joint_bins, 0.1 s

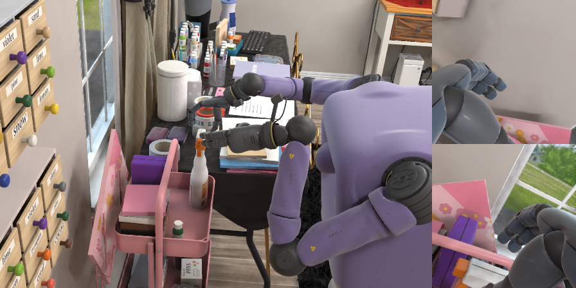R joints 55 57 -41 119 38 -74 67, 570 -294 986, 27 20 -94, 94 -26 22, 54, tips 17 5 105, 26 74 106, 7 74 106. L joints 57 4 -30 135 5 -109 106, 499 59 1157, 54 -75 -39, -79 -61 8, 83, tips 17 11 104, 26 -92 107, 7 -92 107. Torso joints 295. Camera 480 1273 1817, 2 -87 -50, -100 -6 5

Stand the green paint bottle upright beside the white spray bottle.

134 113 124 134 118 103 146 166 128 128 128 128 128 128 128 128 128 128 128 128 128 128 128 128 255 128 128 128 128 128 128 128 128 128 128
